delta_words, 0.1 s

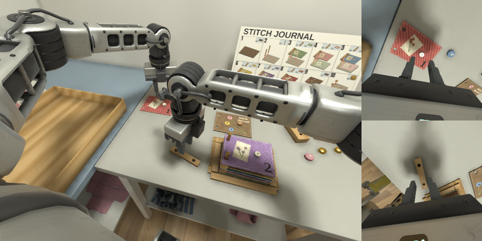R 12 375 265, 0 100 0, 56 0 83, 30. L -70 372 510, 0 100 0, 99 0 11, 34. Base. Head 25 46. Camera 439, 0 72 70, 100 0 0

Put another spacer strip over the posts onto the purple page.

R down 2 B500500500
